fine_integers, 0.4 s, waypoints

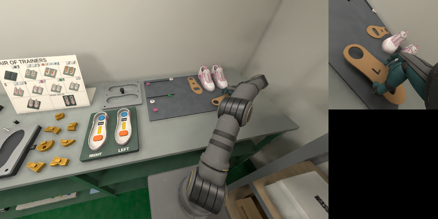R 501 -371 857, 0 0 -100, 99 14 0, 37, tips 13 5 97, 13 72 97, 5 38 53. Base. Head -12 48. Camera 17 141 1391, 65 -14 -74, -21 -98 0
50072,-37132,85681,20579,23676,30,3699,1298,546,9658,1308,7229,9660,527,3781,5329,0,0,0,-2091,8390

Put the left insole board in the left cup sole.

50039,-37146,86703,20580,23687,23,2165,1338,1451,9601,1385,6278,9549,527,3784,5318,0,1,0,-2086,8391
